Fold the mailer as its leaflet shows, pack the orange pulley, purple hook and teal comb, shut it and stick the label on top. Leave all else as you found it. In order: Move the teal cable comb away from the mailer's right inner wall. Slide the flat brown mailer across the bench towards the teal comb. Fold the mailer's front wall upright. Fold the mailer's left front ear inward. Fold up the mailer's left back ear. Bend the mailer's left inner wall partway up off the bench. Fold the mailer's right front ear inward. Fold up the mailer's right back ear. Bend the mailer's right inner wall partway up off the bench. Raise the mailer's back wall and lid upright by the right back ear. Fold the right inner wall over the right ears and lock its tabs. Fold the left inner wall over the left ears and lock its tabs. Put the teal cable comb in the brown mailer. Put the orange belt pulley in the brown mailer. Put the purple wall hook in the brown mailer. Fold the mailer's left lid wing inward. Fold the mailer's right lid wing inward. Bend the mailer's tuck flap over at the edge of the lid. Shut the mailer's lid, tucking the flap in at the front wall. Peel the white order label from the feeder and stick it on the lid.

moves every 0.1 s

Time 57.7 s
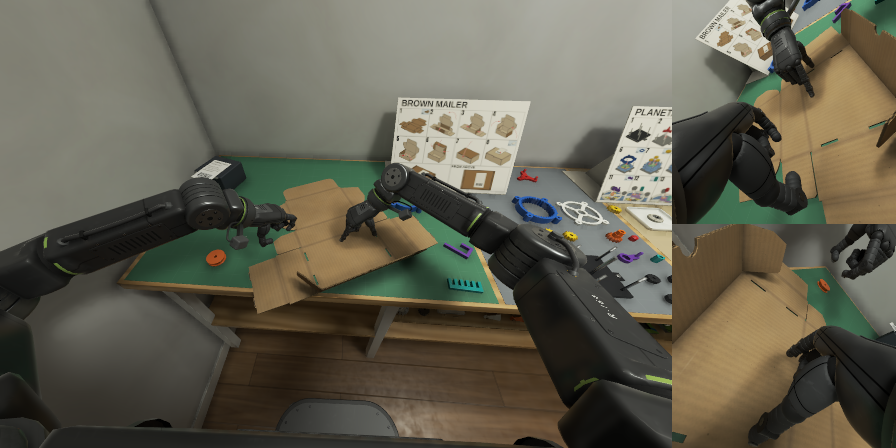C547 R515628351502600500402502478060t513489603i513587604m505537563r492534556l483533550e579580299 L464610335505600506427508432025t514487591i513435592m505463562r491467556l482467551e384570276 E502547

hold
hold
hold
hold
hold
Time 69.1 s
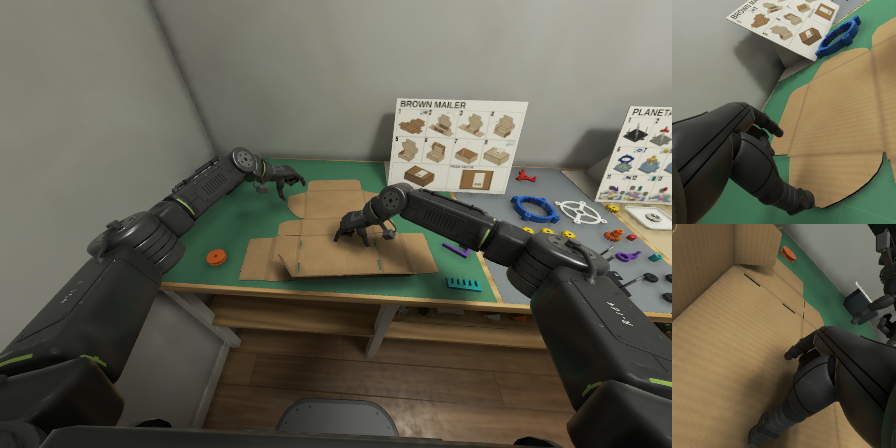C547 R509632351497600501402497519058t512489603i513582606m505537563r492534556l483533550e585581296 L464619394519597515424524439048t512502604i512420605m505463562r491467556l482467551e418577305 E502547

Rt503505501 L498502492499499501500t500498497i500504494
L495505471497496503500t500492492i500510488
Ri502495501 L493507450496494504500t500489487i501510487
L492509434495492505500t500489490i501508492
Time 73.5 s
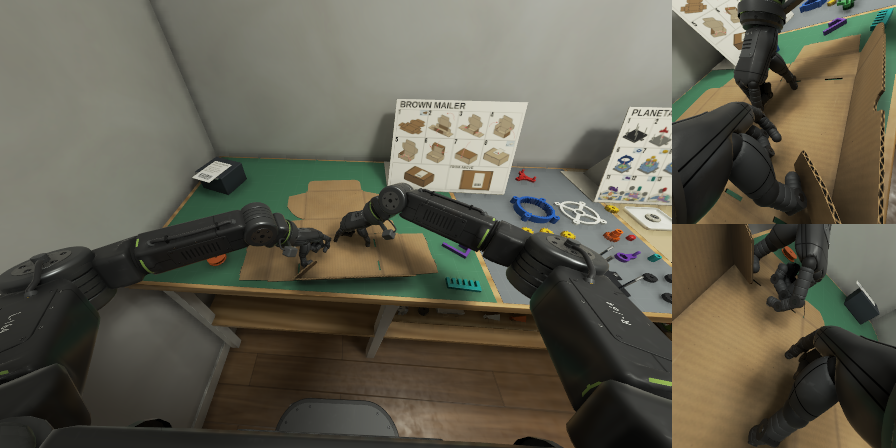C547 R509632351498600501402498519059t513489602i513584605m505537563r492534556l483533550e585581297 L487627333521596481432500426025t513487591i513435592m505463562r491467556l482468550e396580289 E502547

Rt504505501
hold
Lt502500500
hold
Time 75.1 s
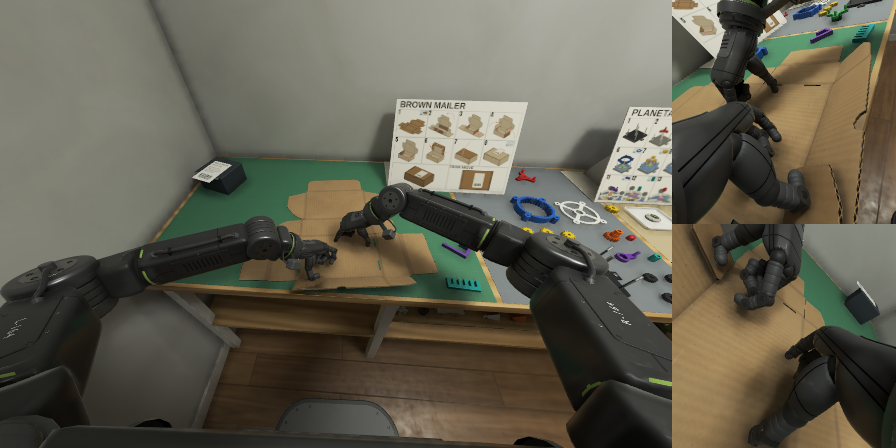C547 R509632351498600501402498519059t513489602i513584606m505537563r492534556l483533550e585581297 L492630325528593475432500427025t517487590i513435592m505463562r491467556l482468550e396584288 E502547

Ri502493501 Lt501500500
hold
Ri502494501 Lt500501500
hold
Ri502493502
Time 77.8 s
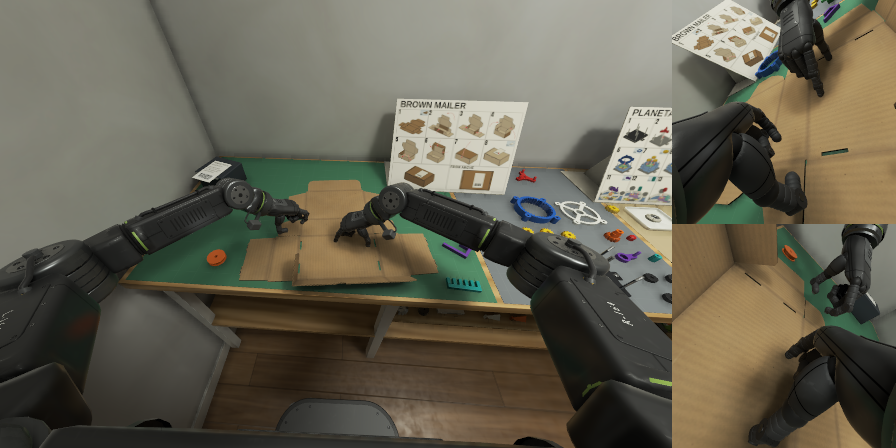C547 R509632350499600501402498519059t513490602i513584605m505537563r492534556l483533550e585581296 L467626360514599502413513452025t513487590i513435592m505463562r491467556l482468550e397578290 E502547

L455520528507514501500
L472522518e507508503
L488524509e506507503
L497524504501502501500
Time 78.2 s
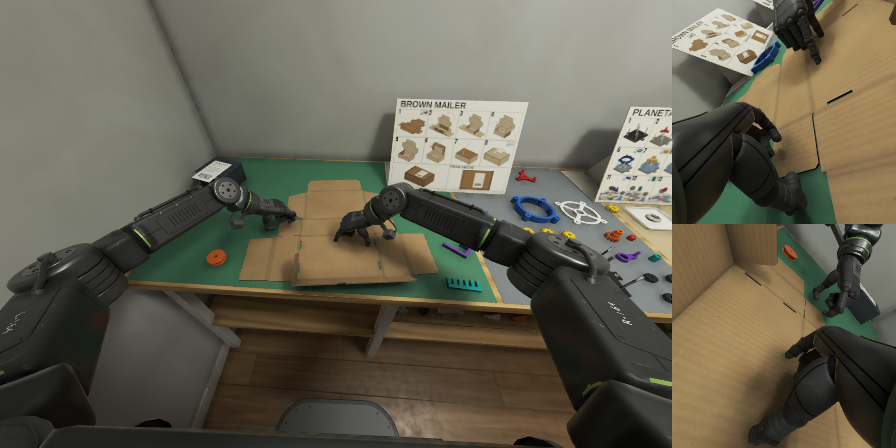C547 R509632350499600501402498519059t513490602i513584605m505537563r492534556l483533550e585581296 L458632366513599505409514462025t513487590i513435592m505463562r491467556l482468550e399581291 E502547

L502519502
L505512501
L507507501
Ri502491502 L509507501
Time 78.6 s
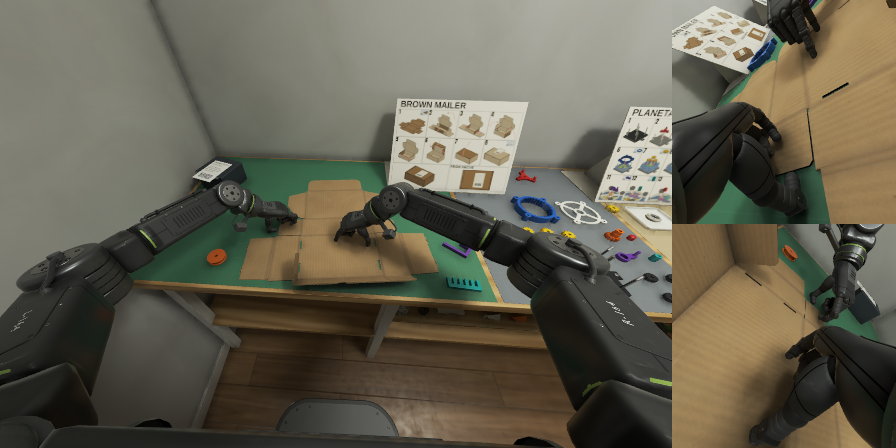C547 R510632351499600501402498519058t512490602i512584605m505537563r492534556l483533550e585581297 L458634366513599506409514462025t513487590i513435592m505463562r491467556l482468550e400582292 E502547

L508503501
L506497501
L506488502
L508477503t502499500
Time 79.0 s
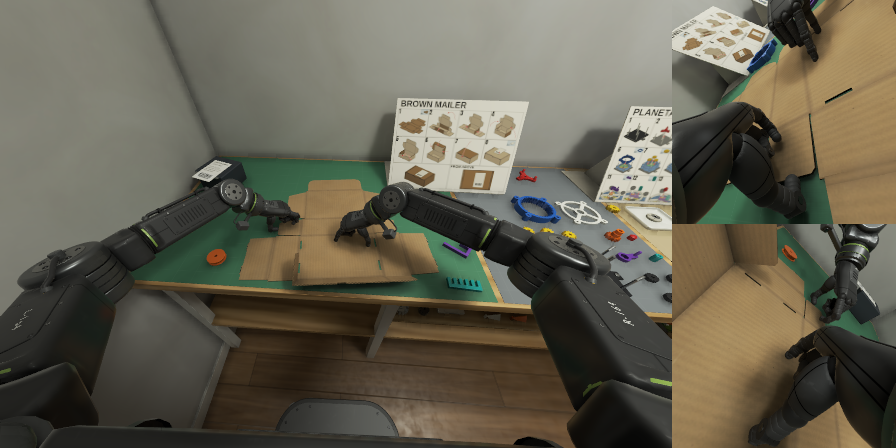C547 R510631350498600501402498519058t513489602i513584605m505537563r492534556l483533550e585581296 L460632366512599505408513462027t512489591i513435592m505463562r491467556l482468550e401582292 E502547

L513470503
L520469503t502497499
L527473503t502495498
R501518499 L533479503
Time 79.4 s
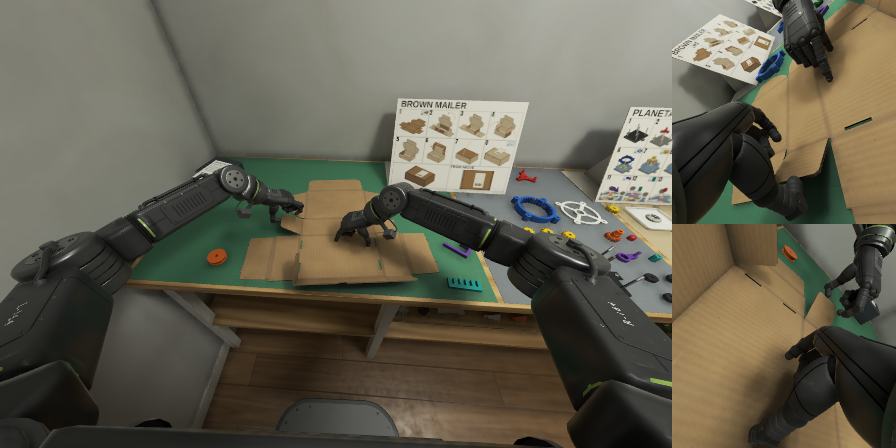C547 R510632351498600501402498519058t513490602i512583605m505537563r492534556l483533550e586581297 L465622367512599505408514462028t513490591i513435592m505463562r491467556l482468550e401578294 E502547

L539489503t502494498
L543500503499500501500t503494498e521497515
Ri503493502 L546514503498500503500t502495499e527501517
L546526504497500506500e532502518
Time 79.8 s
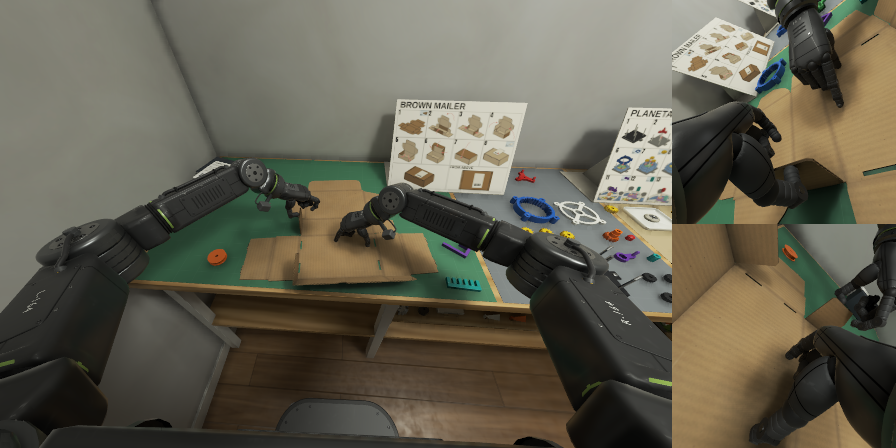C547 R509632351499600501402499519057t513491603i512584605m505537563r492534556l483533550e585581297 L478621367510599504408510462021t515483589i513435592m505463562r491467556l482468550e407576299 E502547

Ri504492502 L540531505497499507500
L534525503498500507500t500501501
Ri502493501 L527526501498500506500t499501501
L522527501498500505500t499501501
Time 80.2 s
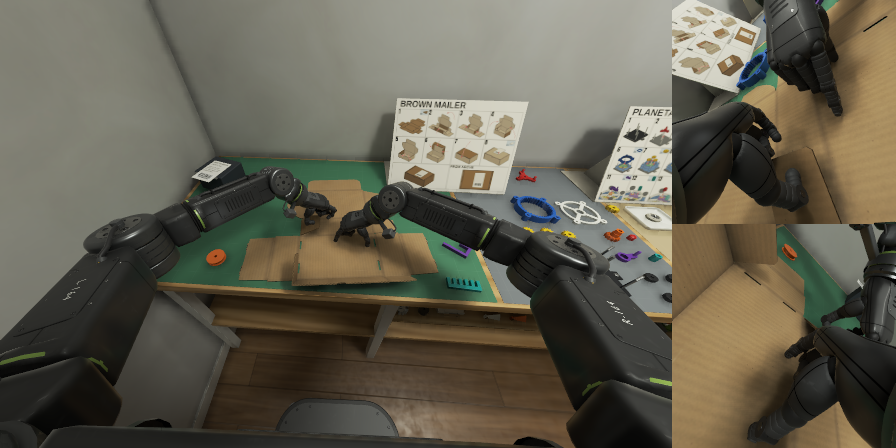C547 R509632351499600501402499519057t514491603i514584605m505537563r492534556l483533550e585581297 L488629367502600501407502462023t515485590i513435592m505463562r491467556l482468550e417577304 E502547

L515522501t498501501
Lt498501500
Ri501492502 Lt499502500
Ri501491502
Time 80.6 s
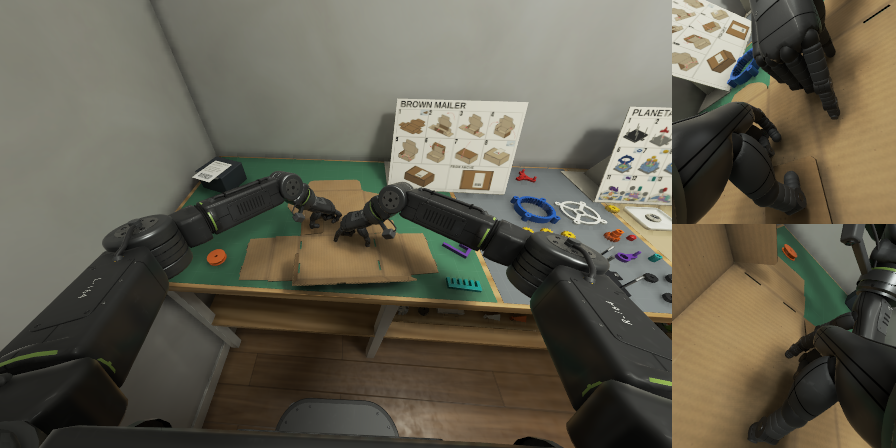C547 R510632351499600501402499519057t514491603i513585605m505537563r492534556l483533550e585581297 L491633368500600500408500462024t513486590i513435592m505463562r491467556l482468550e422579305 E502547

hold
hold
hold
hold
Lt501501501
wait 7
Ri501491502 Lt502501501
hold
hold
L499502501
L498485501501500498500
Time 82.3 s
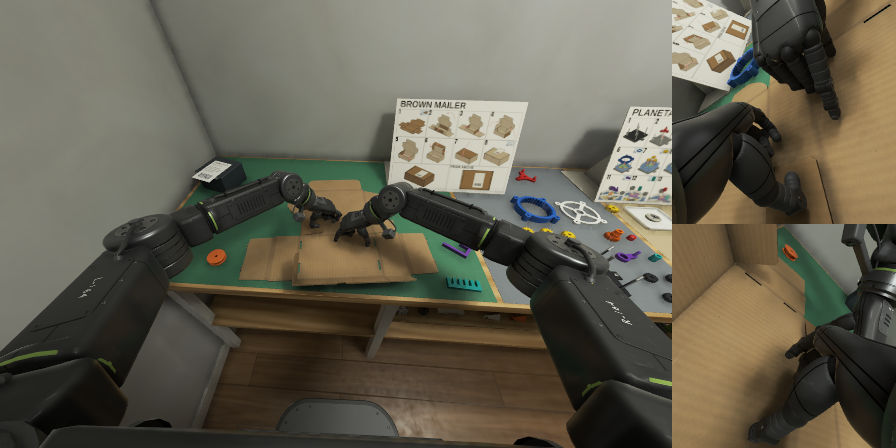C547 R509632351499600501402499519057t514491603i513584605m505537563r492534556l483533550e585581297 L491633368500600500408500462025t513487590i513435592m505463562r491467556l482468550e422579305 E502547

L495465501501500496500t502501501
L486448498502500495500
L475444493502500495500e465477491
L460458486502500495500t499499500e454483481
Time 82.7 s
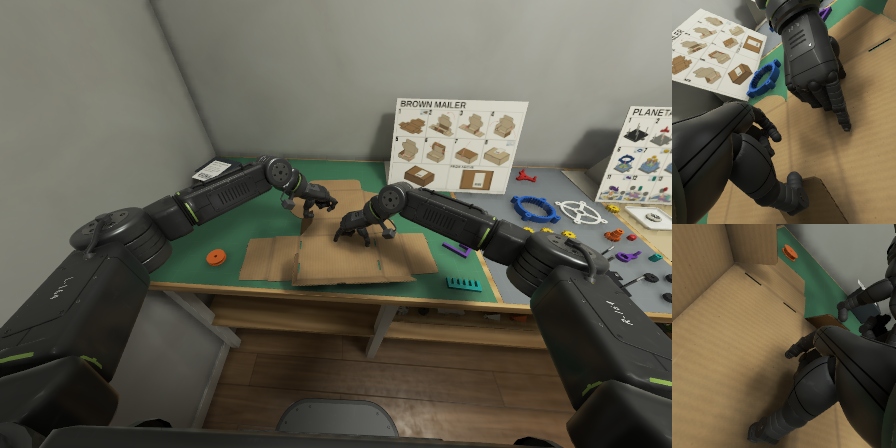C547 R509632350499600501402499519057t514491603i513584605m505537563r492534556l483533550e585580297 L486617366505600503408505462026t515488591i513435592m505463562r491467556l482468550e415574304 E502547

L449475479501500495500t499499499e448489473
L441494474500500496500
L438506471500500497500
L437513470500500497500
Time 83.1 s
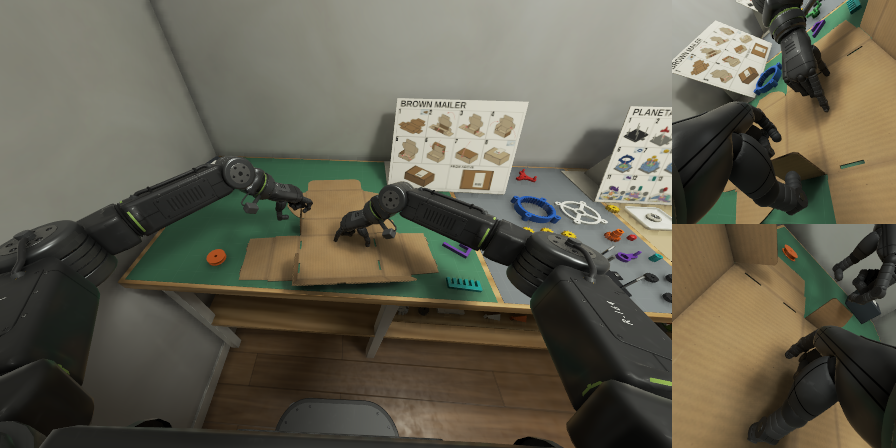C547 R509631350499600501402499519057t514491603i513584605m505537563r492534556l483533550e585581297 L469614358509600504408510462025t514487590i513435592m505463562r491467556l482468550e399572294 E502547

L437516469
L438520468500501498500
L441525467
L445531467
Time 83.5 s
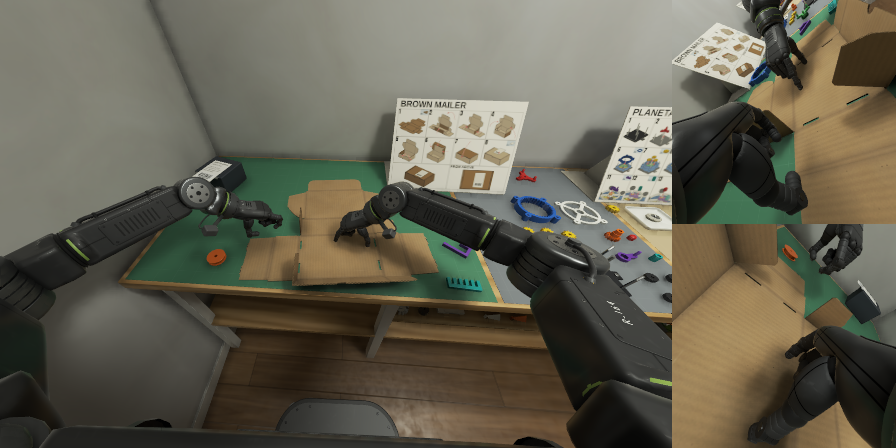C547 R510632350499600501402499519057t514491603i513584605m505537563r492534556l483533550e585581297 L450620348511599505408512462025t514487590i513435592m505463562r491467556l482468550e385573279 E502547

L451535468
L465534476
L480530486
L493527495e499503496
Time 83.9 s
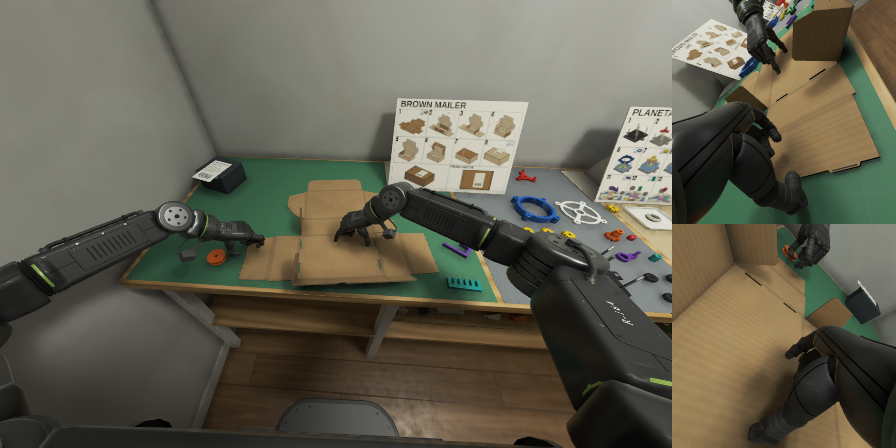C547 R510632351499600501402499519057t514491603i513584605m505537563r492534556l483533550e585581297 L439630341511599505408512462025t514487590i513435592m505463562r491467556l482468550e379573269 E502547

L500524499
L504517501500500500500
L507510502
L509506502
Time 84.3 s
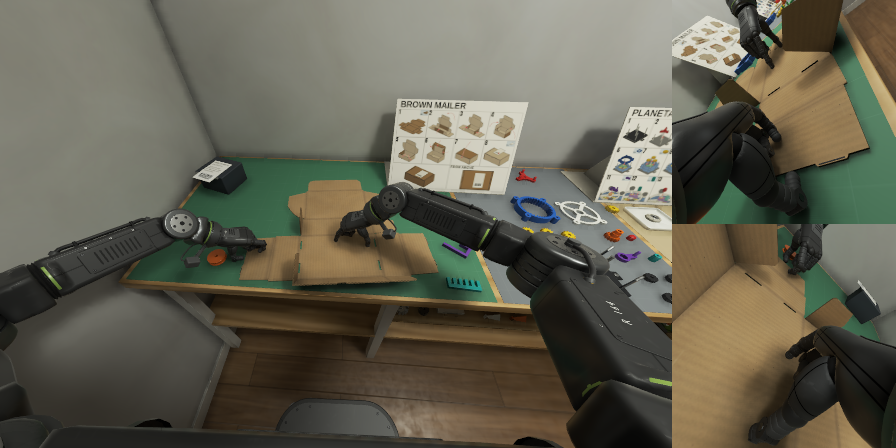C547 R510632351499600501402499519057t513491603i513584605m505537563r492534556l483533550e585581297 L440635340511599505408512462025t513487590i513435592m505463562r491467556l482468550e380574270 E502547

L510505502500500498500
L508502502502500492500
L505499503505500486500
L503496503506500483500
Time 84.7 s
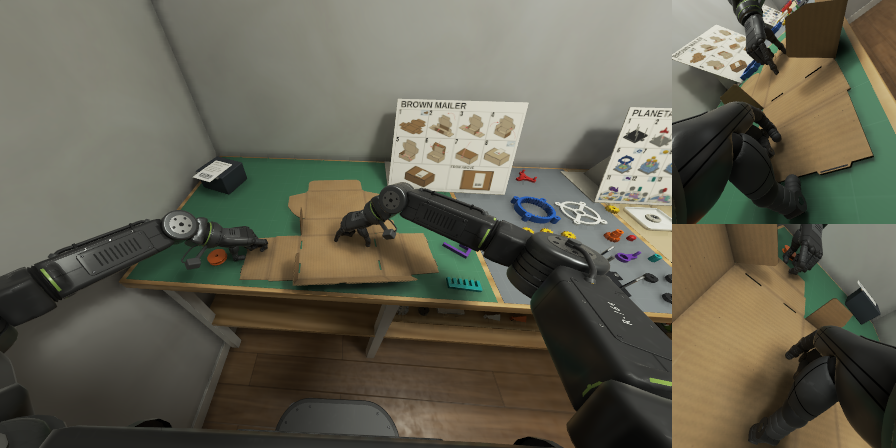C547 R510632351499600501402499519058t513490602i512584605m505537563r492534556l483533550e585581297 L442634341519598508409520463027t512489591i513435592m505463562r491467556l482468550e380575269 E502547

Ri502492502 L503495503506500484500
R501518499 L503494502506500486500t502496500
L504492502505500487500t501496499
Ri503492502 L505487502506500486500t501494498
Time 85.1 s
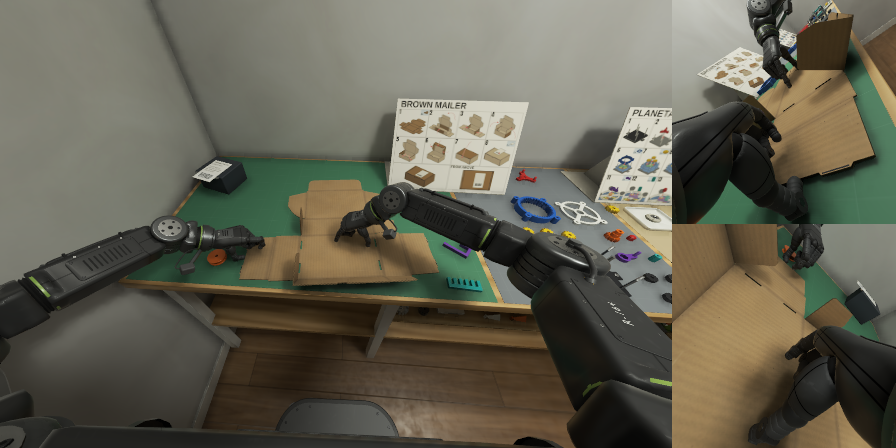C547 R510632350499600501402498519058t513490602i512583605m505537563r492534556l483533550e586581297 L442631341533593514414536465029t513491592i513435592m505463562r491467556l482468550e379577265 E502547

L507483502506500486500
L510479502504500489500t502492497
Ri503493501 L515478503
L517479503t502494498
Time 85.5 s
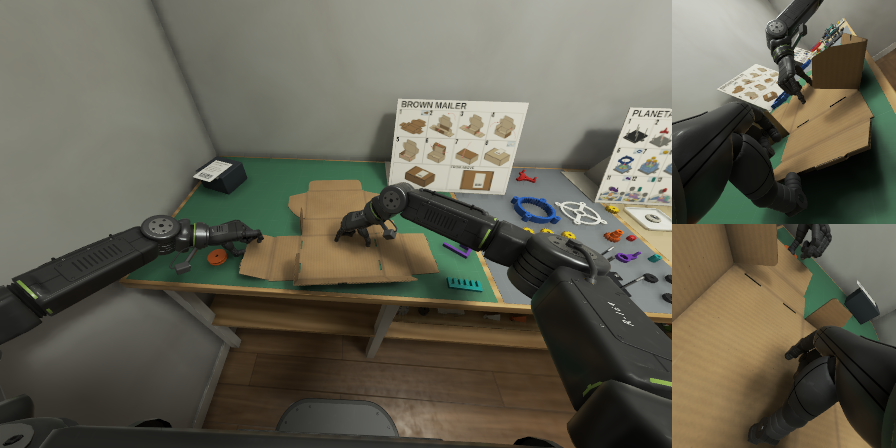C547 R510632351499600501402498519057t513490602i513583605m505537563r492534556l483533550e586581297 L444624341543589518418546467025t513487590i513435592m505463562r491467556l482468550e378578263 E502547

Ri503494501 L519483503
L511493503t502496499
Ri503493502 L499503502
Ri503492502 L489510501499499502500
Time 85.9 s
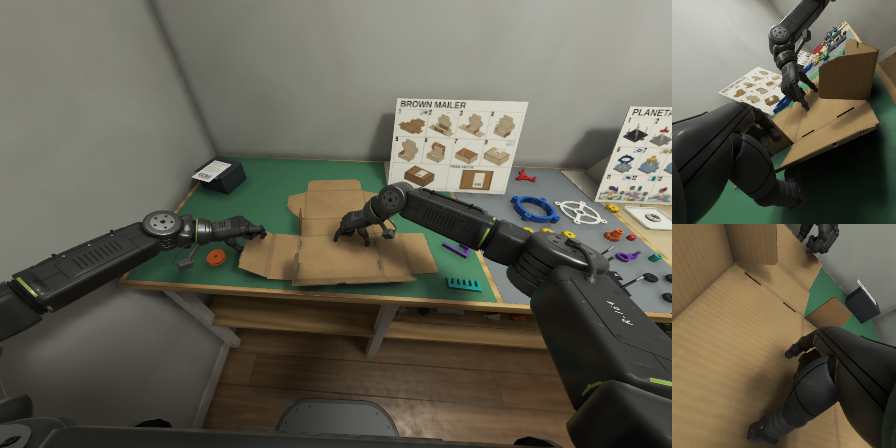C547 R509632350499600501402499519057t514491603i513584605m505537563r492534556l483533550e585581297 L445622341543588518418547467021t515483589i513435592m505463562r491467556l482468550e378577263 E502547

Ri502491502 L486514500498499504500t500500501
L487517501497500506500t499501501
L488518501497500507500t498502501
L491518502497500508500e501497505
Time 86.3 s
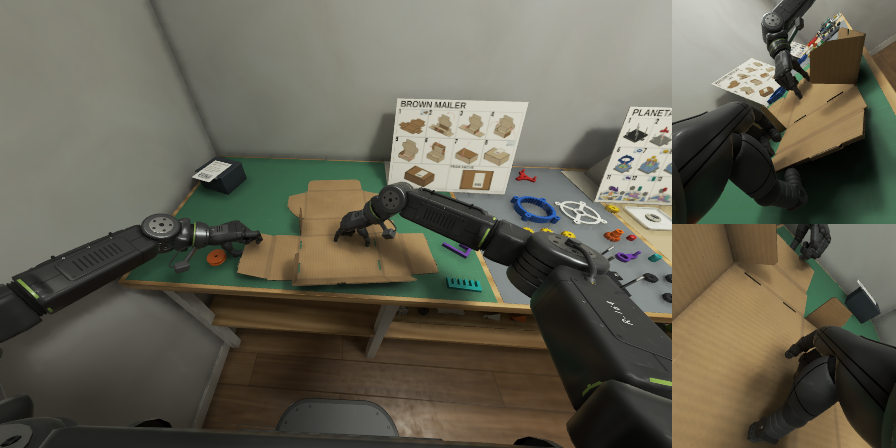C547 R510632350499600501402499519057t514491603i513584605m505537563r492534556l483533550e585581297 L441627341538591516416541465023t514485590i513435592m505463562r491467556l482468550e378577263 E502547

L493518501496500509500t499502500
L496519501496500510500t499502500
L497518501496500510500
L498513502497500508500
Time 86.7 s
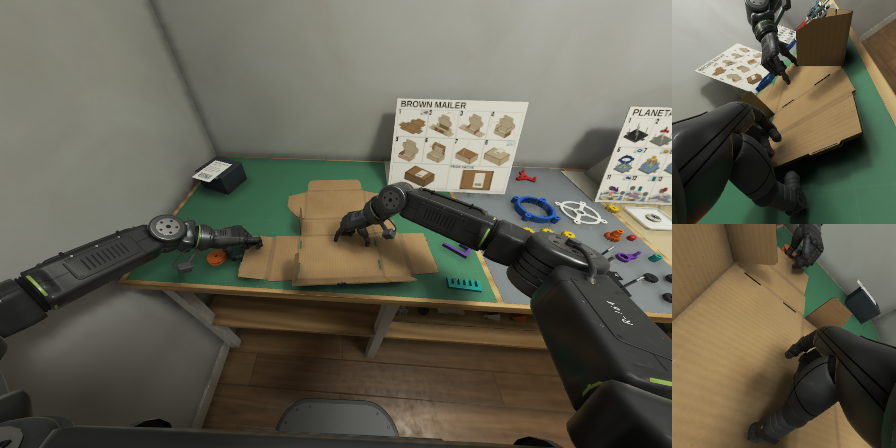C547 R510632350499600501402499519057t514491603i513584605m505537563r492534556l483533550e585581297 L439633341528595512412531464025t513487590i513435592m505463562r491467556l482468550e378577265 E502547

hold
hold
L500503501t500501501
L500503501
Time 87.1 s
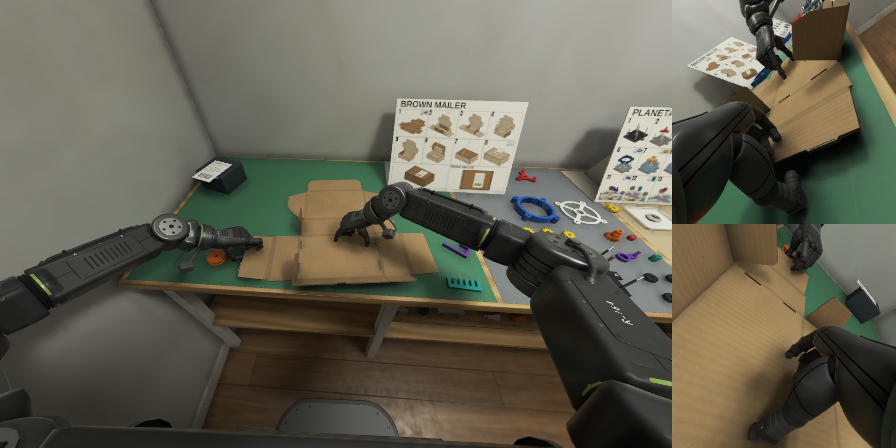C547 R509632351499600501402499519057t514491603i513584605m505537563r492534556l483533550e585581297 L439633341525596511411527463024t513486590i513435592m505463562r491467556l482468550e378576266 E502547

Ri501491502
hold
L503503501t500502501
Ri502491502 L506503502
L509503502t500503501
L511503502
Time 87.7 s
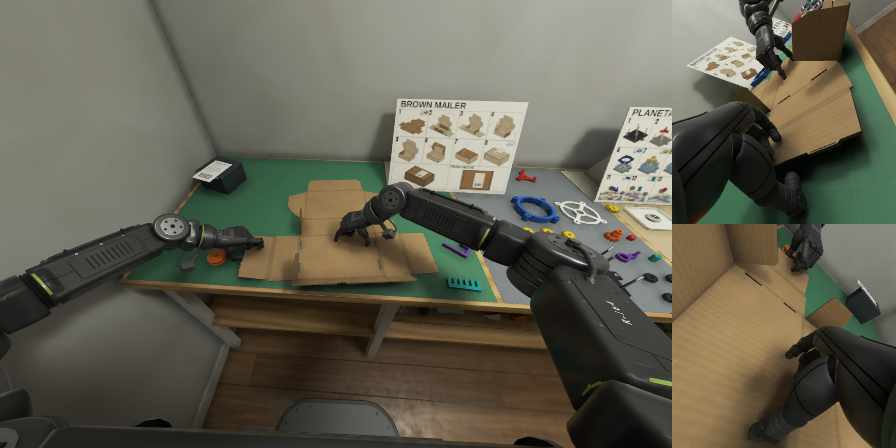C547 R510632351499600501402499519057t514491603i513584605m505537563r492534556l483533550e585581297 L440633341525596511411527463026t513487591i513435592m505463562r491467556l482468550e379576266 E502547

L510500501500500498500
L508495501501500496500t501500500
L506490501502500494500
L504486502502500493500t501499500
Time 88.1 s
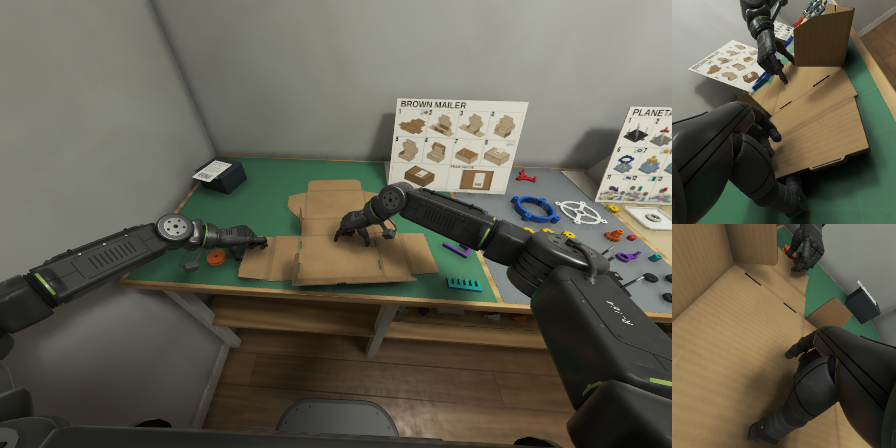C547 R509632350499600501402499519057t514491603i513584605m505537563r492534556l483533550e585581297 L443632341527595512412530464027t513488591i513435592m505463562r491467556l482468550e379577266 E502547

L506477501502500494500t500499500
L510466502502500494500
L518457502501500497500t500499500
L524453503499500501500t500499499
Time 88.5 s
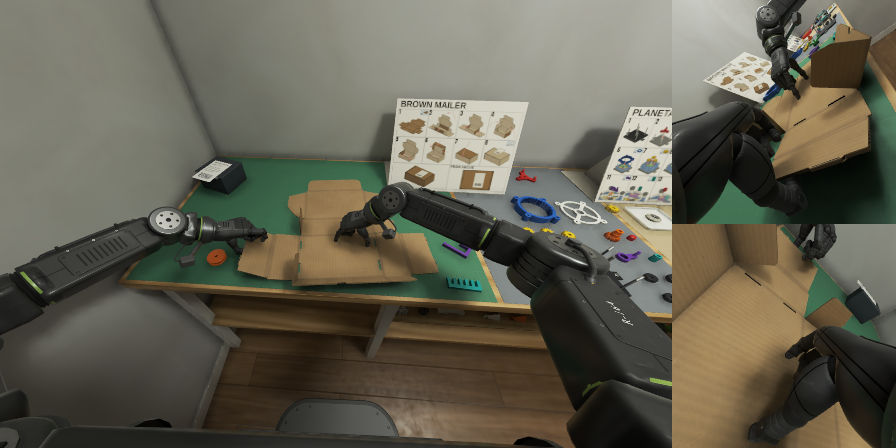C547 R510632350499600501402499519057t514491603i513584605m505537563r492534556l483533550e585581297 L446622341533593514414536464026t513488591i513435592m505463562r491467556l482468550e378575265 E502547

L532455503497500506500e504482518
L539458504496500510500t500498499
L545464504495500512500
L550471504495500512500
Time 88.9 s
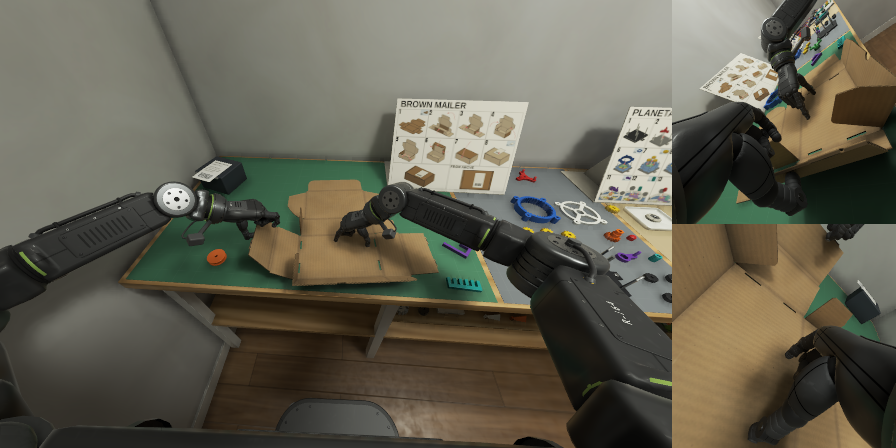C547 R510632351499600501402499519057t514491603i513584605m505537563r492534556l483533550e585581297 L455610341527596511411529464025t513487590i513435592m505463562r491467556l482468550e380570272 E502547

L553479504495500511500
L553486504496499509500
L542481504497499508500
L526472503498499506500
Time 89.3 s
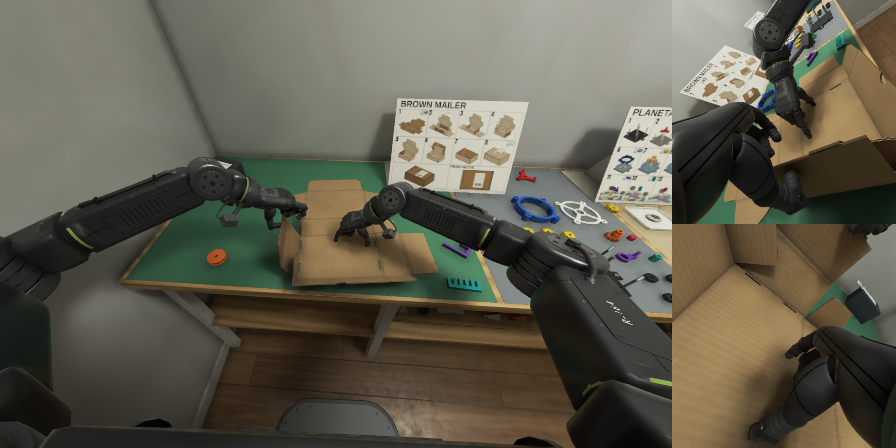C547 R509632350499600501402499519057t514491603i513584605m505537563r492534556l483533550e585581297 L472602342514599505409515462024t513486590i513435592m505463562r491467556l482468550e388568285 E502547

R501514498 L518474503498500506500
R501509498 L518488504497500507500
R501504498 L517500504497500506500t500501501e516492517
R501499498 L512504503
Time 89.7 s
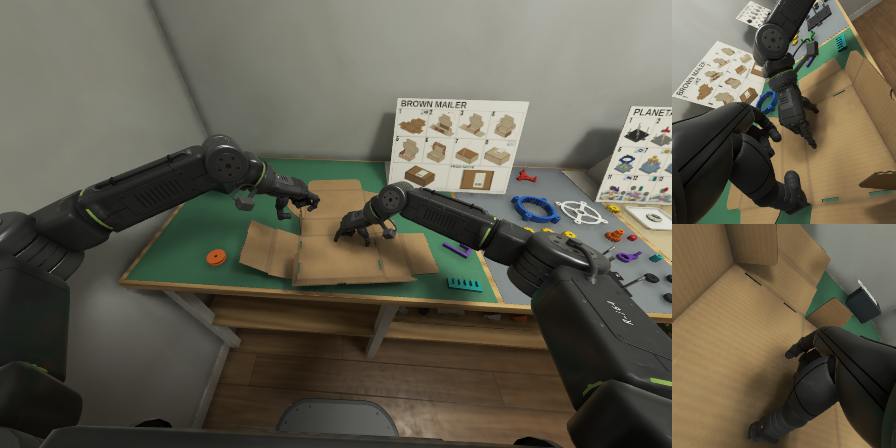C547 R510631350499600500402499519056t514492603i513584605m505537563r492534556l483533550e585580296 L478597342507600503408507462024t513486590i513435592m505463562r491467556l482468550e394564291 E502547

R501490498i502491502 Lt500501500
R501480498
R500478498t498498501
R500483498t497497501i499507499
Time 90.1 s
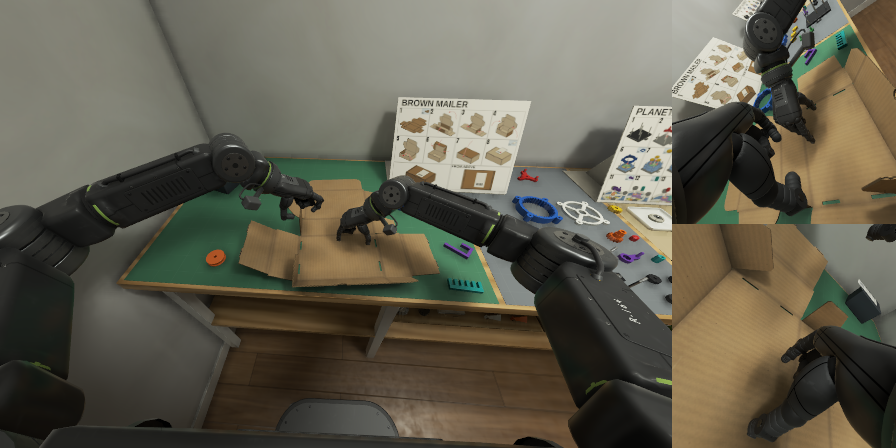C547 R510627349502600500402502519051t515493603i515576607m505537563r492534556l483533550e586578295 L480597342505600502408506462025t513487590i513435592m505463562r491467556l482468550e395563291 E502547

Rt497497500i498512498
Ri498511497
hold
hold
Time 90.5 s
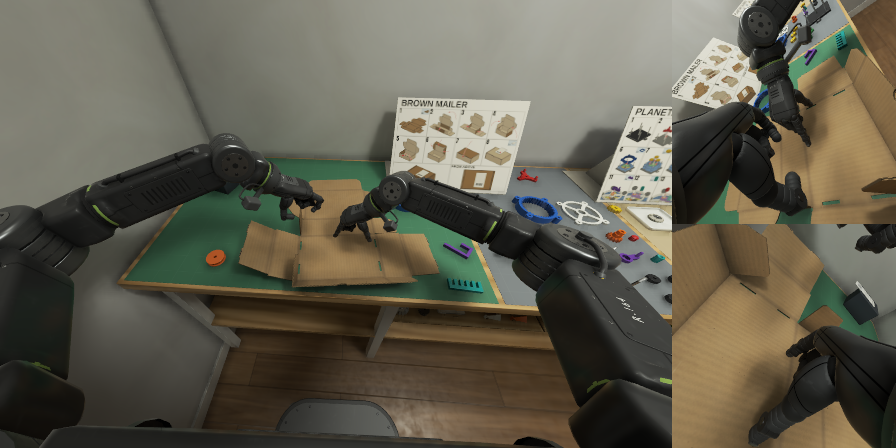C547 R510625349502600500402502519060t512490603i513588604m505537563r492534556l483533550e586577296 L480597342505600502408506462025t513487590i513435592m505463562r491467556l482468550e395563291 E502547

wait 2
L501500498
L501499496
hold
L501499497
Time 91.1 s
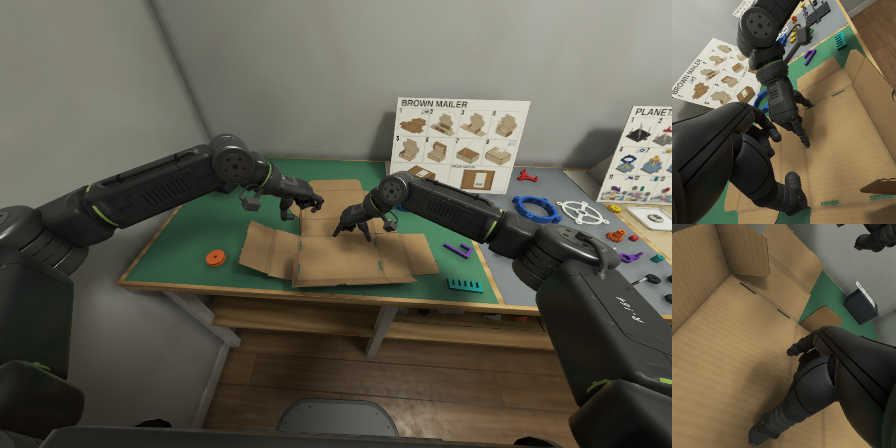C547 R510625349502600500402502519061t512490603i513589604m505537563r492534556l483533550e586577296 L480597341505600502408506462025t513487590i513435592m505463562r491467556l482468550e395563291 E502547

hold
hold
hold
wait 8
R522501492500503501500t500502501i500497501 L507518499500500501500t500503500i500497499
